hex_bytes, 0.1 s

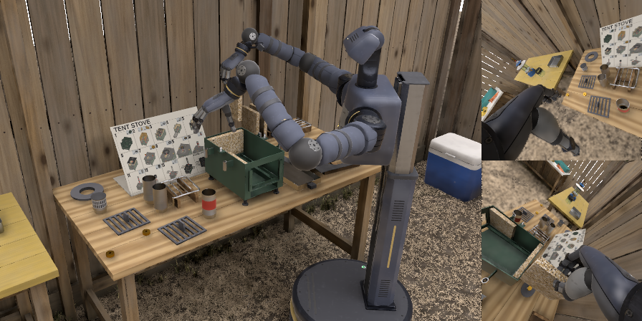R -32 729 2135, 0 100 0, -80 0 -61, 15, tips 16 32 124, 21 62 125, 4 61 125, -12 59 122, -28 60 109. L -79 662 1502, 0 100 0, 100 0 -7, 96, tips 15 12 123, 21 -106 124, 4 -106 125, -13 -107 122, -28 -104 102. Base. Camera 1836, 0 46 89, 100 -1 0

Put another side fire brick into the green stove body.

8CA8EF803800800800FFF800800800800800800800800800800800800800800800800800800800800800000800800800800800800800800800800800800800800800800800800
